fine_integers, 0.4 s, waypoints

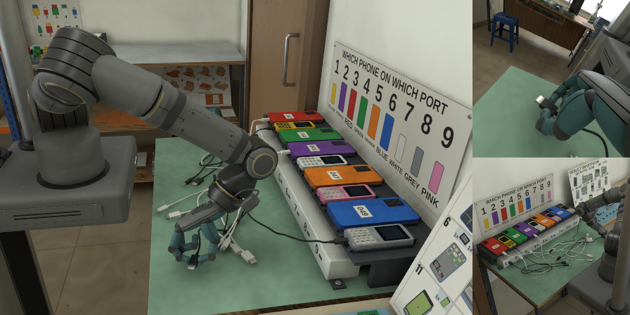R 305 -260 22, -5 -37 -93, -99 15 0, 6, tips 16 25 91, 15 50 92, 5 37 55. Base. Camera 297 -776 502, 14 88 -46, 99 -15 1
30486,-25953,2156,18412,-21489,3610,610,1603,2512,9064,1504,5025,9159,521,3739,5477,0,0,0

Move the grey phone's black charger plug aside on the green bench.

27958,-25169,798,14213,-24066,2739,0,1631,2827,8966,1537,4700,8983,522,3681,5458,5,9,0
